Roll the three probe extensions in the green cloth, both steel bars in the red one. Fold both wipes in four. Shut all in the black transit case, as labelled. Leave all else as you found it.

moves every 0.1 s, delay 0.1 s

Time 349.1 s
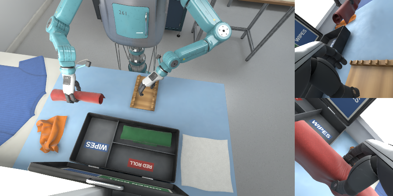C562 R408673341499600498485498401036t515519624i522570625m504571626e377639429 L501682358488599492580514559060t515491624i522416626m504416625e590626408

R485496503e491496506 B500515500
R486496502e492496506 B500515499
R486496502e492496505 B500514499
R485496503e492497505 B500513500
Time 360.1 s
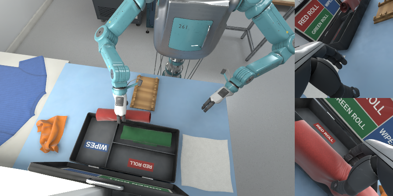C562 R472673315499600498490498401036t515519624i522570625m504571626e447635407 L585682335489599491576514563060t515491624i522416626m504416625e672626389

B501506501
B501504501
B501503500
hold
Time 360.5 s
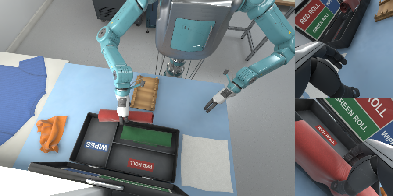C562 R475673314499600498490498400036t515519624i522570625m504571626e449635407 L588682334489599491576514563060t515491624i522416626m504416625e674626389

hold
B500501501
B501503501
B501504501
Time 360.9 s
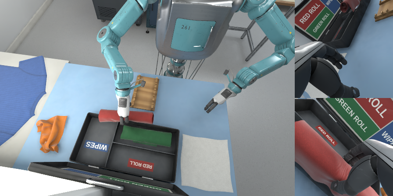C562 R475673314500600498490498400036t515519624i522570625m504571626e450635406 L588682334489599491576514563060t515491624i522416626m504416625e675626389

B501505500
B502507501
B502508501
B502508501
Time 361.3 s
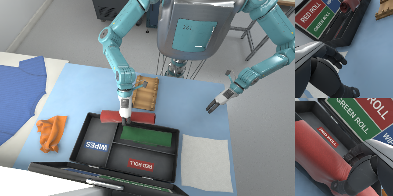C562 R478673313500600498490498400036t515519624i522570625m504571626e453635405 L591682333489599491576514563060t515491624i522416626m504416625e677626388

B502509501
B502510501
B502510501
B503510502
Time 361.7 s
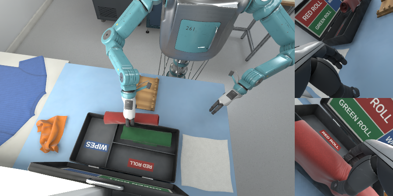C562 R482673312500600498491498400036t515519624i522570625m504571626e457635403 L595682332489599491576514564060t515491624i522416626m504416625e682626387

B503509502
B502509501
B502509501
B502508501
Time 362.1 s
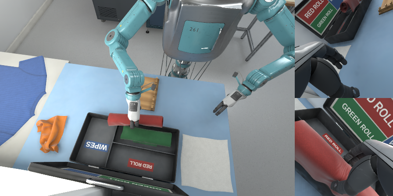C562 R487673310500600498491498400036t515519624i522570625m504571626e461635401 L600682331489599491576514564060t515491624i522416626m504416625e686626386

B502507501
B501506501
B501505501
B501504501
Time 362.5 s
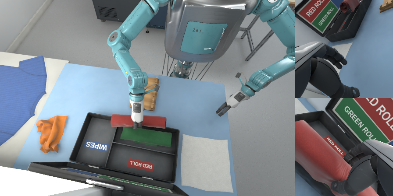C562 R491673308500600498492498400036t515519624i522570625m504571626e464635400 L603682330489599491575514564060t515491624i522416626m504416625e689626386

hold
hold
B500501500
B501503500
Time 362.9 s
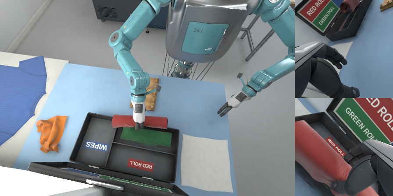C562 R491673308500600498492498400036t515519624i522570625m504571626e465635400 L604682329489599491575514564060t515491624i522416626m504416625e690626386

B501505500
B501506501
B502507501
B502509501
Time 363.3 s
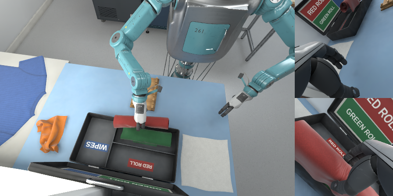C562 R494673307500600498492498400036t515519624i522570625m504571626e468635399 L607682329489599491575514564060t515491624i522416626m504416625e692626385

B502510501
B502509502
B502509502
B502508501
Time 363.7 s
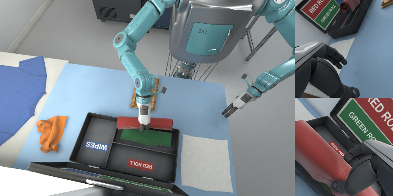C562 R499673306500600498492498400036t515519624i522570625m504571626e472635397 L611682328489599491575514565060t515491624i522416626m504416625e697626384

B502507500
B502506501
B501504501
hold
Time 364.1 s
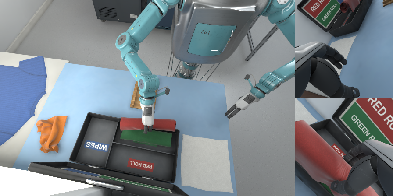C562 R502673304500600498493498400036t515519624i522570625m504571626e475635396 L615682327489599491575514565060t515491624i522416626m504416625e700626384

hold
hold
hold
hold
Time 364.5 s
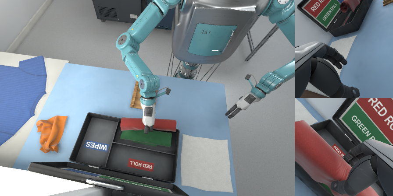C562 R502673304500600498493498400036t515519624i522570625m504571626e475635396 L615682327489599491575514565060t515491624i522416626m504416625e699626384

hold
hold
hold
hold
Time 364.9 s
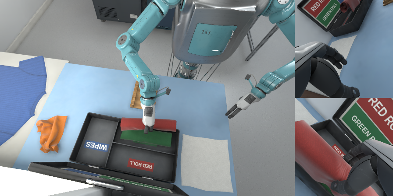C562 R502673304500600498493498400036t515519624i522570625m504571626e475635396 L615682327489599491575514565060t515491624i522416626m504416625e700626384

R501495501e498502498 L500499501e501502499
Re497505497 Le502505498
R500495500e497507496 L501499501e503507498
R500494500e497507496 L501498500e503508498
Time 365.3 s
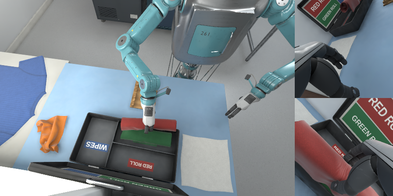C562 R502673304500600498493498400036t515519624i522570625m504571626e474637395 L615682327489599491575514565060t515491624i522416626m504416625e700628383

Re496509495 Le503509497
Re496511494 Le504511496
Re496512493 Le504512496
Re496512493 Le504512496
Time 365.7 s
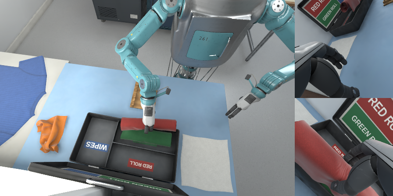C562 R502673305499600498493498400036t515519624i522570625m504571626e472643393 L615682327489599491575514565060t515491624i522416626m504416625e702632382

Re496512492 Le503512495
Re496512492 Le503513495
Re496512492 Le503513495
Re497512491 Le503513494
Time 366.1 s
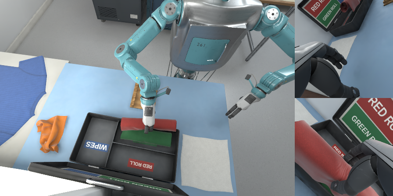C562 R502673304500600498493498400036t515519624i522570625m504571626e471648390 L615681327489599491575514565060t515491624i522416626m504416625e703638380

Re497513491 Le502513494
Re498511492 Le502512495
R500496501e498509493 L500500501e502510496
Re499507494 Le501507496
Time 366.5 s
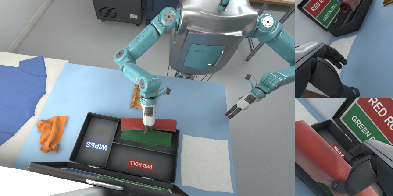C562 R502672304500600498493498400036t515519624i522570625m504571626e470654387 L615681327489599491575514565060t515491624i522416626m504416625e704643377

R500497501e499505495 L500501501e501506497
Re499503497 Le500504498
hold
hold
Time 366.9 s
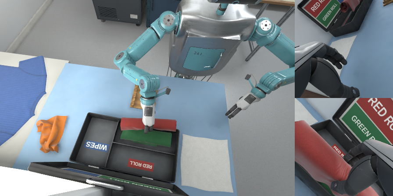C562 R502673305500600498493498400036t515519624i522570625m504571626e469656386 L615682327489599491575514565060t515491624i522416626m504416625e704645376

R501497500
hold
hold
R500496501
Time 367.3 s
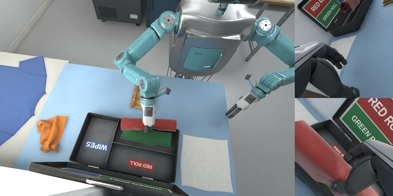C562 R502673304500600498493498400036t515519624i522570625m504571626e469656386 L615682327489599491575514565060t515491624i522416626m504416625e704645377

hold
hold
hold
hold
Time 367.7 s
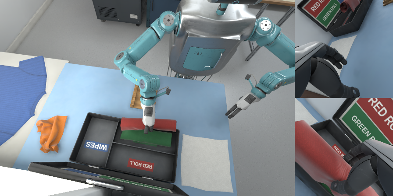C562 R502673305500600498493498400036t515519624i522570625m504571626e469656386 L615682327489599491575514565060t515491624i522416626m504416625e704645377

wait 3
R500496497
R499496493498501500500
R498497489497501501500
R497498485497502501500
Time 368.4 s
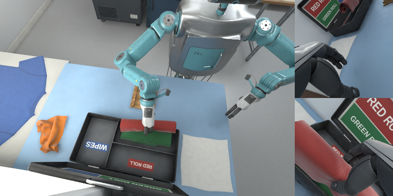C562 R501673302499600496492496400036t515519624i522570625m504571626e470656385 L615682327489599491575514565060t515491624i522416626m504416625e704645377

R496497481495502501500
R496497479495502501500
R496497478495503501500
R496497478494503500500
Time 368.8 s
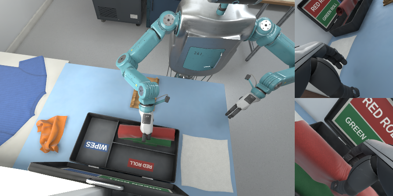C562 R499674292498599490488490401036t515519624i522570625m504571626e474657382 L615682327489599491575514565060t515491624i522416626m504416625e704645377

R496497478494502500500
R495497478495502501500
R496498478495503501500
R496499478494503501500
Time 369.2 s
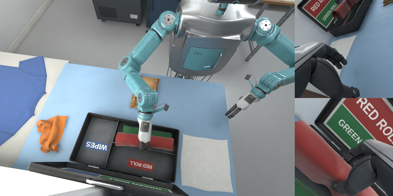C562 R497675282497598483485483403036t515519624i522570625m504571626e477657378 L615682327489599491575514565060t515491624i522416626m504416625e704645377

R496500478495502501500
R496500478495502501500t503537488
R497502479496501501500
R497505480497501501500i499476492
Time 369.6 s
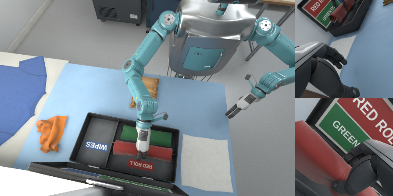C562 R495677272496597477482476404036t515519624i522570625m504571626e482657374 L615682327489599491575514565060t515491624i522416626m504416625e704645377

R496507481497501501500m500486495
R498510483497501501500
R498514488
R499517492
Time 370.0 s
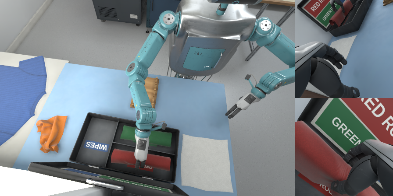C562 R493683264494596474481473406036t515519624i522570625m504571626e487657370 L615682327489599491575514565060t515491624i522416626m504416625e704645377

R500516497500500500500
R501514499
R500509500501500500500
R500505501
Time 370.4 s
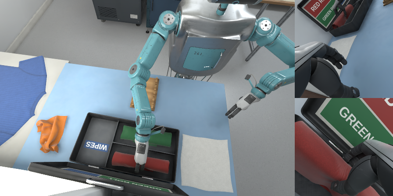C562 R493691263494597475481474405036t515519624i522570625m504571626e489659370 L615682327489599491575514565060t515491624i522416626m504416625e704645377

R501500501
hold
hold
hold
